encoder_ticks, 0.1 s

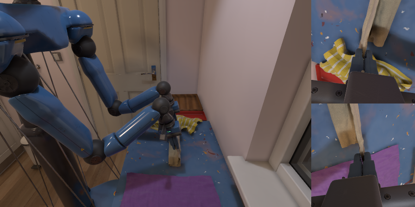R joints -25 16 105 -7 -107 -67, 529 -34 953, 28 -1 -96, 96 -2 28, 6. L joints -9 12 111 -3 -107 -82, 535 157 950, 27 0 -96, -96 0 -27, 6. Torso joints 708. Base. Camera 494 -612 1504, -7 87 -48, 100 6 -5
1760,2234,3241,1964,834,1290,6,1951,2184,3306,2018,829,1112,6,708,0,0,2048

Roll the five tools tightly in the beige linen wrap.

1759,2230,3247,1963,832,1291,5,1950,2178,3314,2018,830,1112,5,708,0,0,2048
